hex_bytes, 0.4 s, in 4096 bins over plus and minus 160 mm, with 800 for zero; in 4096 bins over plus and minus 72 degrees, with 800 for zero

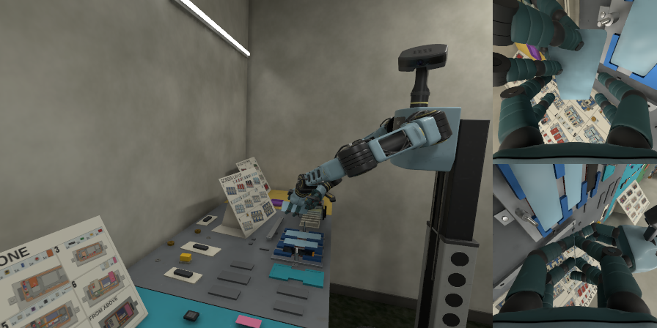R 286 379 1237, -73 53 -43, -20 -76 -61, 0, tips 19 -6 130, 19 5 131, -19 6 130, -19 -6 130. L 226 382 1236, -15 69 70, -24 67 -71, 64, tips 18 40 131, 19 -40 131, -19 -40 131, -19 40 131. Base. Camera 521, 0 15 99, 100 -2 0

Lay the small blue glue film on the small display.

800800800800800800FFF8008008008008008008008008008008008008027FC80C8008008008148017CE8008008437FD8008438008007BD800800800800
